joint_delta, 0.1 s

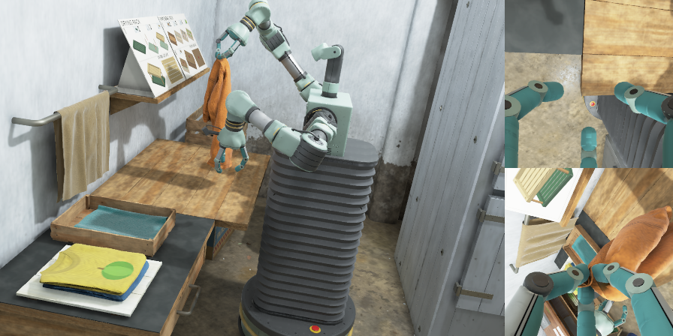R joints 133 8 -77 81 -110 103 43, 468 98 1346, 53 35 -77, -82 -1 -57, 3, tips 0 -6 146, 6 7 147, -12 3 145. L joints 120 88 -99 118 -113 119 -64, 345 424 1029, 10 -20 -97, 55 -80 22, 59, tips 0 38 146, 32 -19 147, -32 -19 147. Torso joints 329. Base. Camera 106 1920 1593, 9 -93 -35, -98 -14 11

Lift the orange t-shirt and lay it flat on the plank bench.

R488500503510507472418528t500526482i468478470m530486476 L500500500500500500500501t500500500i500500500m500500500 B500500500
